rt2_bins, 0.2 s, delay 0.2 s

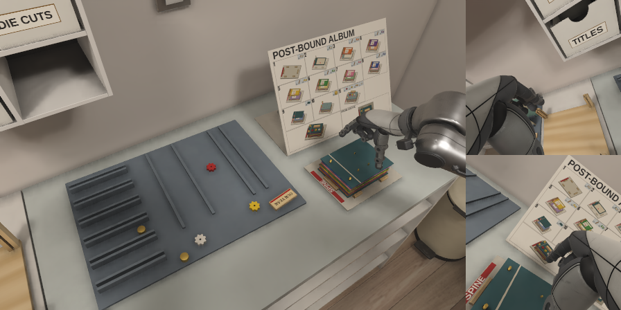R 350 -524 885, 10 -1 -100, 92 -39 9, 75, tips 9 -11 133, 17 112 134, 7 47 82, -11 43 79. L 673 250 1166, 0 0 -100, -100 0 0, 104, tips 9 10 133, 25 -112 135, 7 -113 135, -11 -113 131. Base. Camera 280 118 1473, 40 -54 -74, -81 -59 0

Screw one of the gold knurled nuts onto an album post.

0 128 127 131 128 128 128 73 128 128 128 128 128 128 128 128 128 128 128 128 128 128 128 128 128 128 0 128 128 128 128 128 128 128 128 128 128 128 128 128 128 128
